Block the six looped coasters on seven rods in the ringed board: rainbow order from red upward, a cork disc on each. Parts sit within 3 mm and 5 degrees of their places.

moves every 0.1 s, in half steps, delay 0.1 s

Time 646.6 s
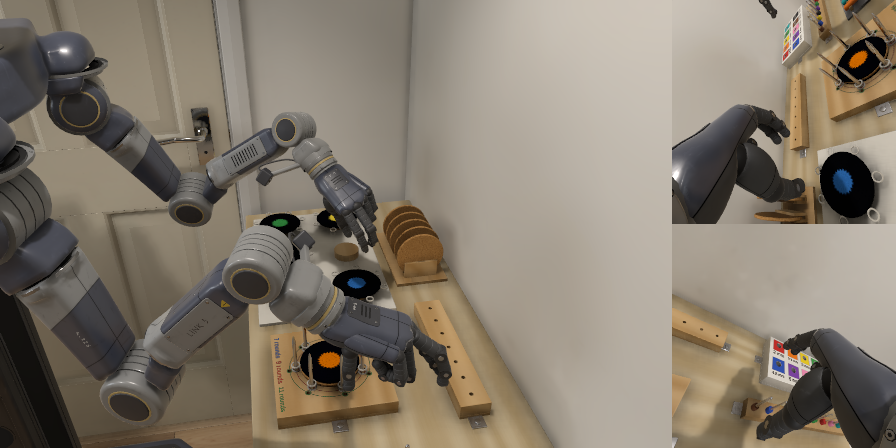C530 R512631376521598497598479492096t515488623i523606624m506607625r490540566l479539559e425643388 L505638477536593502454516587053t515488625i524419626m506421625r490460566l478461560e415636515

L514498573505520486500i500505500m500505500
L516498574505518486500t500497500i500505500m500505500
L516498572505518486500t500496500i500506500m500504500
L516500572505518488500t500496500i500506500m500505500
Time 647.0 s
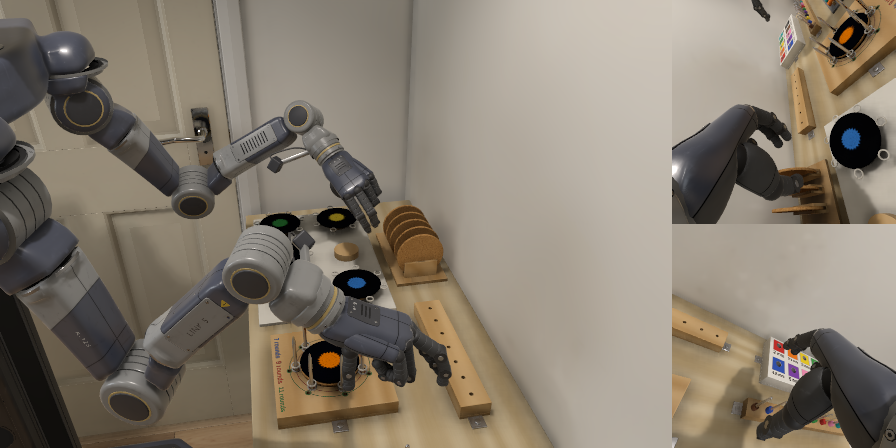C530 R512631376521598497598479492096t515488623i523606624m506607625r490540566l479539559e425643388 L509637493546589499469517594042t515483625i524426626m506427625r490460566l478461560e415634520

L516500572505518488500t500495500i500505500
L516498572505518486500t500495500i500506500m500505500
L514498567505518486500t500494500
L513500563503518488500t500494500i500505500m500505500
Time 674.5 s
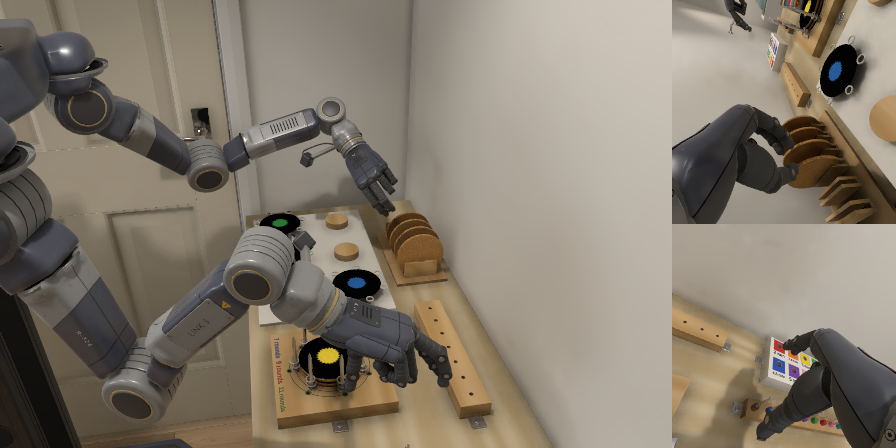C530 R512631376520598498598479493096t515488623i524604625m506606626r490541566l479539560e426643389 L522645513558581492494514599016t515469624i524438625m506438625r490460566l479461559e422624530

L498500500t500499500i500501500m500501500r500501500l499500500
Lt500496500i500501500m500502500r500500499l500500499
Lt500497500r500499498l501499498
L498500500500502500500t500502501i500498501m500498501r500500501l501500501
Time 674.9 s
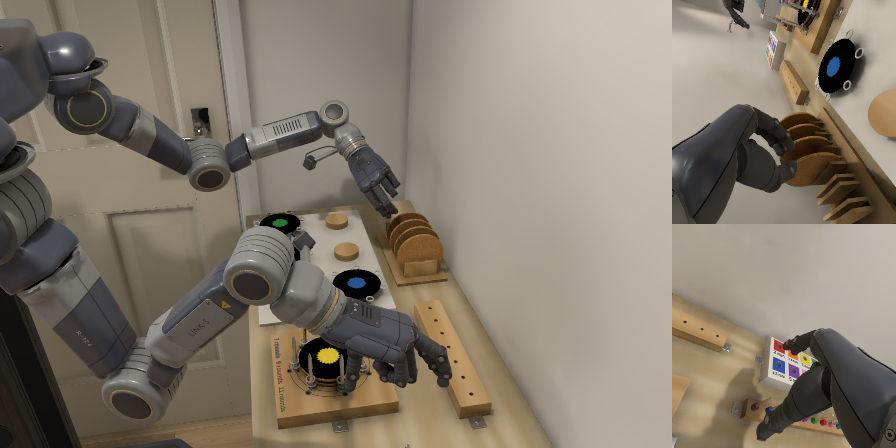C530 R512631376521598498598479493096t515488623i524604625m506606626r490541566l479539560e426643389 L522645513558581492494514599010t516465624i524440625m506440625r490460564l478461558e422624530

L500502500i500498501r500500502
L506510499l500500502
L514522499
L516526501
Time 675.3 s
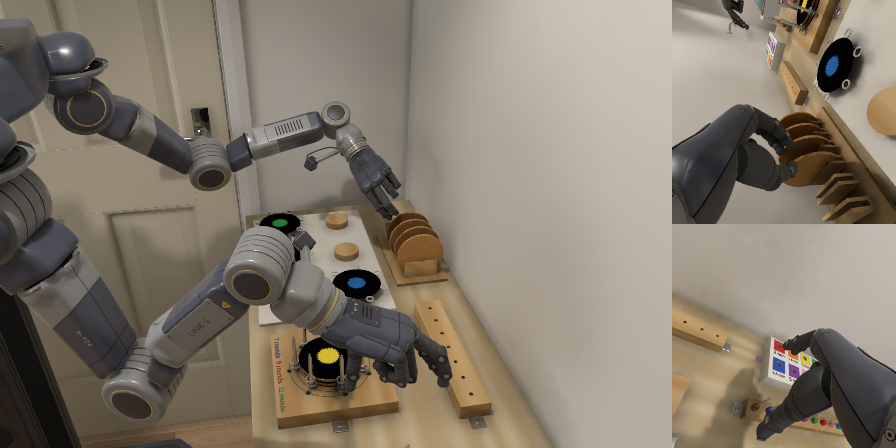C530 R512631376520598498598479493096t515488623i524604625m506606626r490541566l479539560e426643389 L524647513558581491495514599015t515468625i524438626m506438626r490460566l479461560e423623529

L514522501t500495500i500505500m500505500
L508512501t500494500i500506500
L502504500t500494500i500506500m500506500
Lt500495500i500506500m500506500
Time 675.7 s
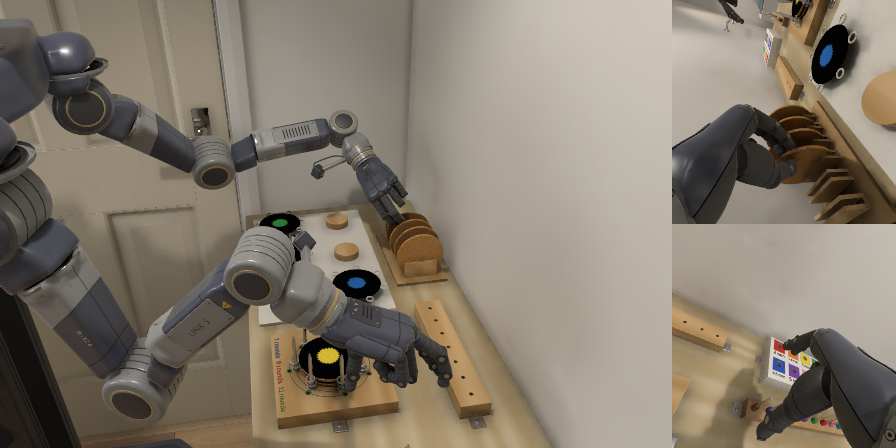C530 R512631376520598498598479493096t515488623i524604625m506606626r490541566l479539560e426643389 L527652514558581491495514599006t515463625i524443626m506442626r490460566l479461560e425622528

Lt500495500i500506500m500506500
Lt500497499i500502499m500501499
Lt500492497i499503498m500502498r500500499l500500499
Lt501489496i498504497m500503497r500500497l500500497
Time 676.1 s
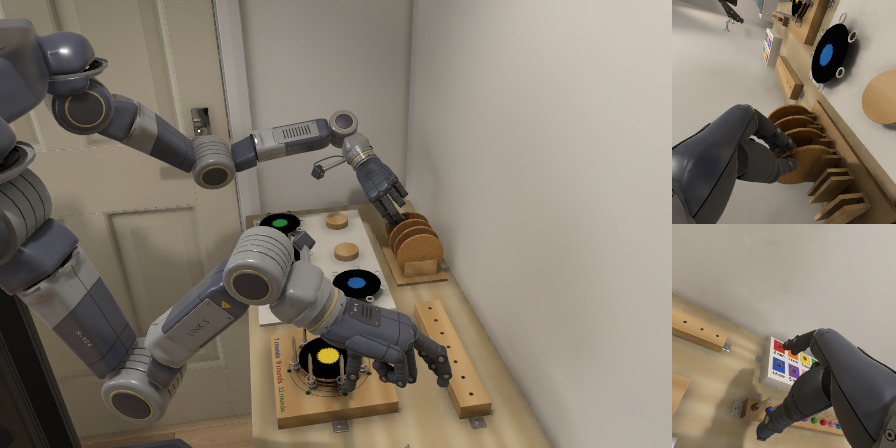C530 R512631376520598498598479493096t515488623i524604625m506606626r490541566l479539560e426643389 L526652514558581491495514599002t515463625i524446626m506445626r490460566l479461560e425622528

hold
Li499506498m500506498r500500497l501500497
Lr500500497
Ll501499498
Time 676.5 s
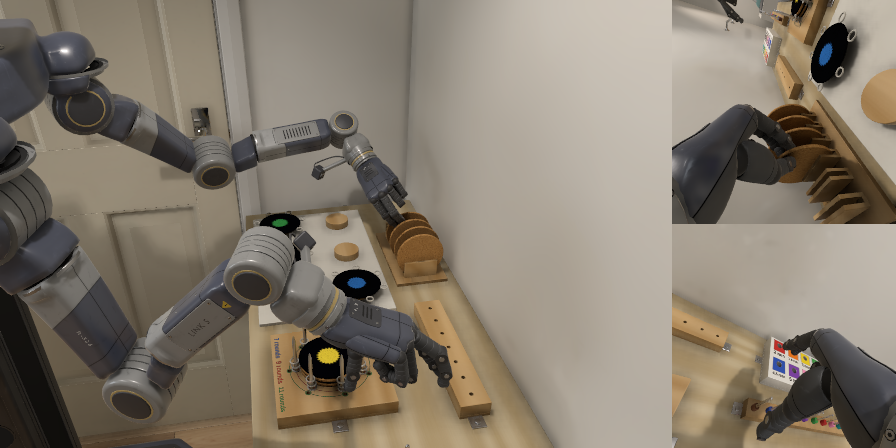C530 R512631376520598498598479493096t515488623i524604625m506606626r490541566l479539560e426643389 L527652514558581491495514599001t515461625i524445626m507445626r490460561l479460555e425622528

Lr500500497l500500498
hold
Lr500499497l500500498
L498498498
L498498496
Lt501490497r499499499l500499499
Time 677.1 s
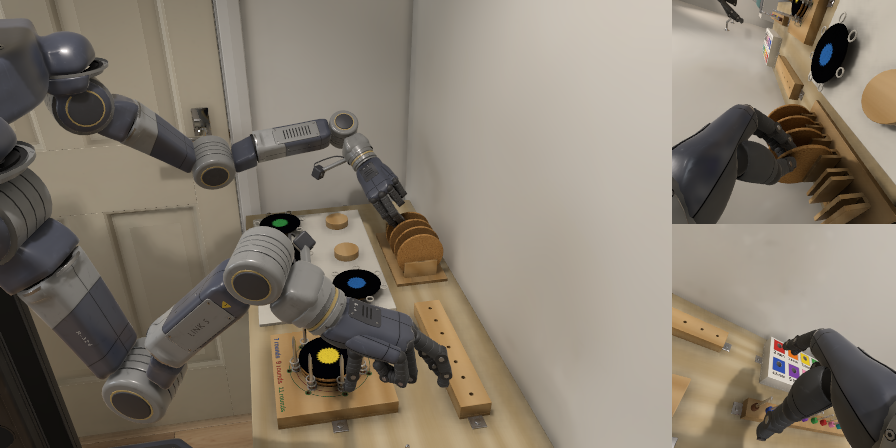C530 R512631376520598498598479493096t515488623i524604625m506606626r490541566l479539560e426643389 L527652514558581491495514599001t516461625i524446626m507446626r491459558l479460553e425622528

hold
hold
L496480500r500499499l500499499
L496460500
L496444500
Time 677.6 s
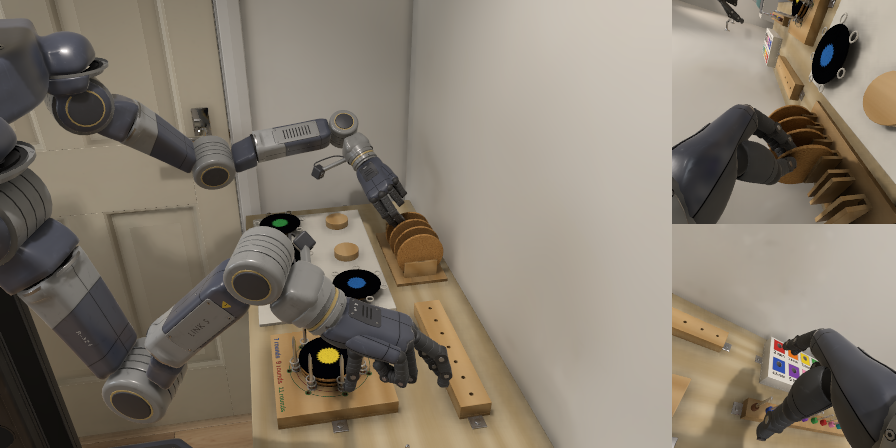C530 R512631376520598498598479493096t515488623i524604625m506606626r490541566l479539560e426643389 L526649513558581491495514599001t516461625i524446626m507446626r490458556l478459551e425621529

R496498504502500500500 L488436497500502500500
R494494520506496503500 L470434495
R493490540508492503500 L453434492
R491484563514490505500 L439442485496500500500e469520513
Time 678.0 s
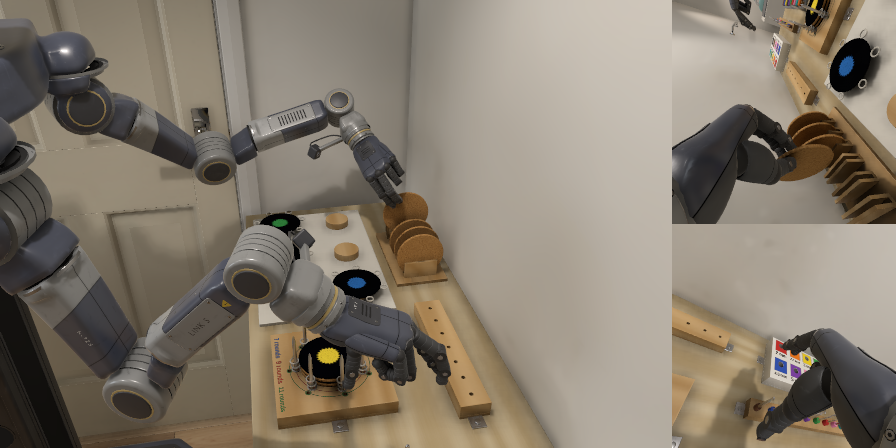C530 R511630379519598501598481494096t515488623i524604625m506606626r490541566l479539560e427642390 L522635513558581491496514599001t516462625i524446626m507446626r490458556l478458551e423621531

R489480585517486508500 L438454477490500501500e467524507
R488478595519484510500 L452472476480500502500
R486478597521482510500 L470486479470500501500
R487480599521482510500 L474496478466502501500
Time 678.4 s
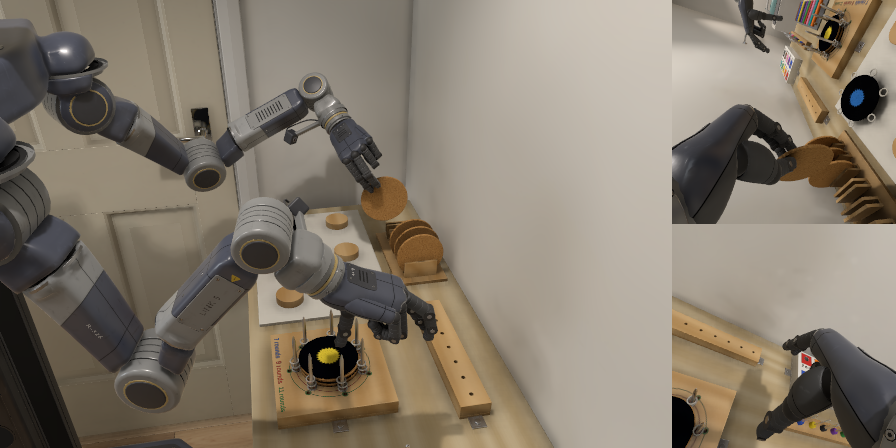C530 R509626398513598515599487503096t515488623i524604625m506606626r490541566l479539560e431640394 L511627508558579482495525597001t516462625i524446626m507446626r490458556l478458551e417627531

R487478599521482508500 L472498474466502503500
R485478599521482508500 L471498469466502503500
R486478597521484510500 L469500467466502501500
R486478597521484510500 L469500469466500501500
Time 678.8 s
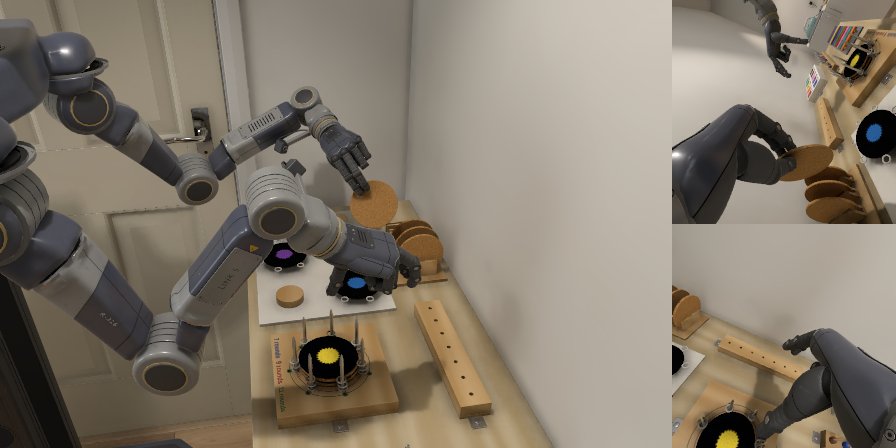C530 R506621421503595532599492515096t515488623i524604625m506606626r490541566l479539560e435637400 L505626501556573461496549587001t516462625i524446626m507446626r490458556l478458551e412634525

R487480599521482508500 L471500469466500503500
R487480599521482508500 L471500469466502503500
R488480595521484510500 L471500469466502501500t502489496m499505497
R489486583519486508500 L469502467466500501500
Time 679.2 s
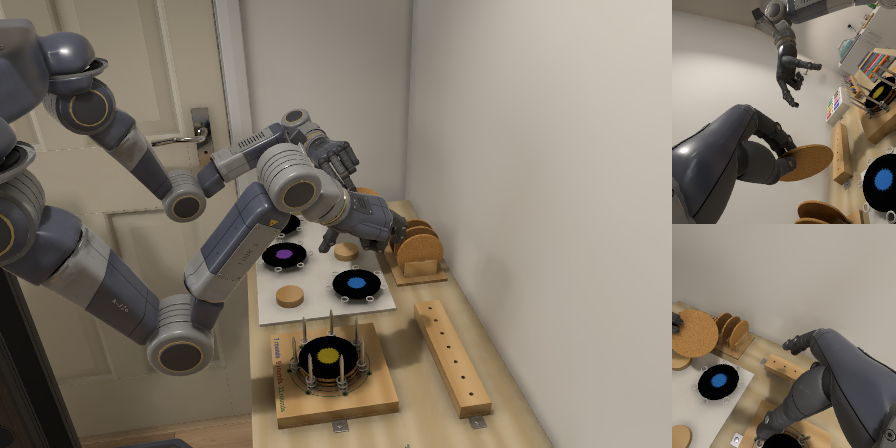C530 R503617444491588546596496527096t515488623i524604625m506606626r490541566l479539560e437634406 L499626494555561443495570571001t516462625i524446626m507446626r490458556l478458551e405641518

R488496569516488505500 L469502467468500503500
R487504563510492503500 L471500469470502503500
R488512565 L474500472472502502500
R486522565 L482502478478500500500
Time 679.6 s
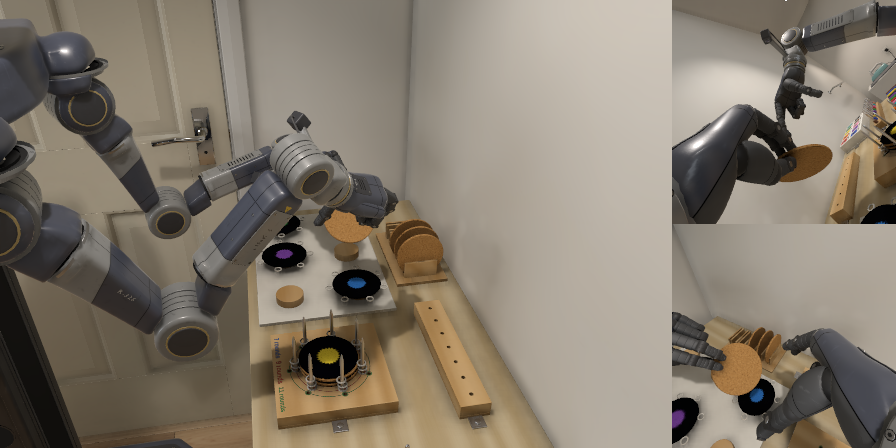C530 R500616461483583553594497534096t515488623i524604625m506606626r490541566l479539560e435634411 L492626487554547430494585552001t516461624i524446626m507446625r490458556l478458551e398645511

R487526559 L487500485486500501500
R488522549 L493500491492500499500
R491516535
R494508518
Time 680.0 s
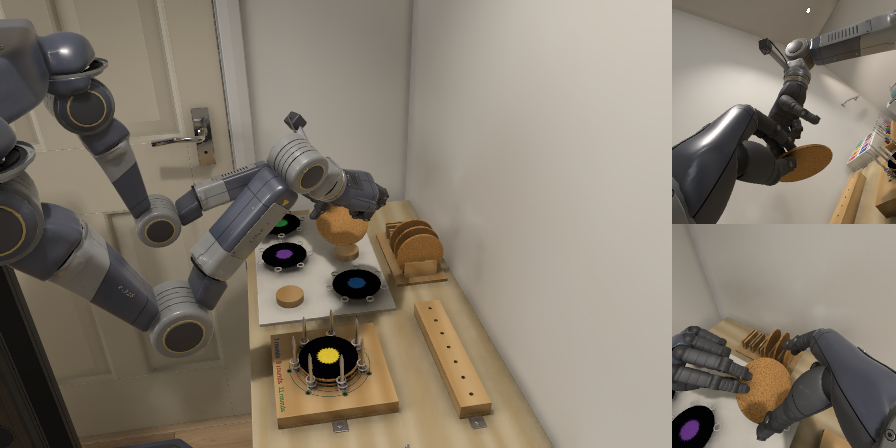C530 R498622473483583553594497534096t515488623i524604625m506606626r490541566l479539560e432635413 L490626484554539425494590543001t516461624i524446626m507446625r490458556l478458551e396647508

L498498500
hold
R498498498
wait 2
R498498496
hold
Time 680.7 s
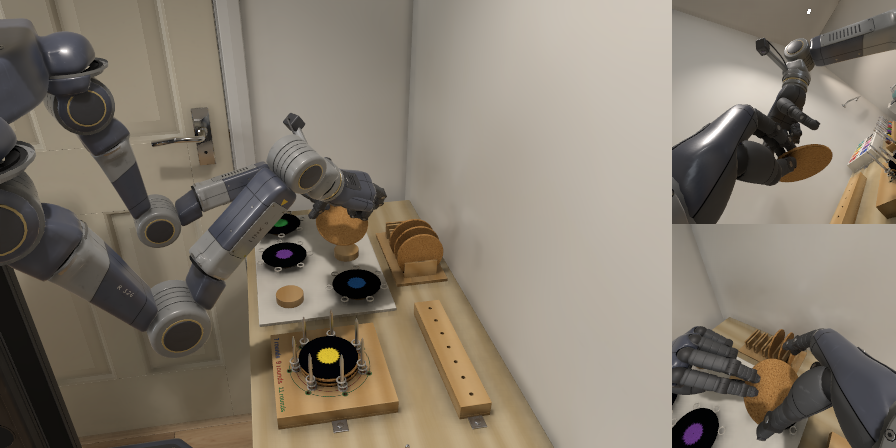C530 R498622475484583553594497534096t515488623i524604625m506606626r490541566l479539560e431636413 L490626484554539425494590543001t516461624i524446626m507446625r490458556l478458551e396647508

hold
hold
R496508504498502498500
R493518509496502496500
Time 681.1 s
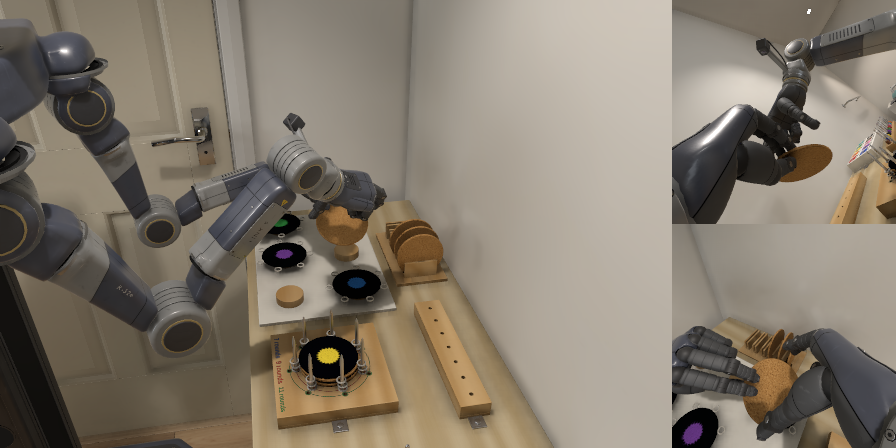C530 R498623475484583553594497533096t515488623i524604625m506606626r490541566l479539560e431636413 L490626484554539425494590543001t516461624i524446626m507446625r490458556l478458551e396647508

R491520511
R493520509498502498500
R495518510
R495514508
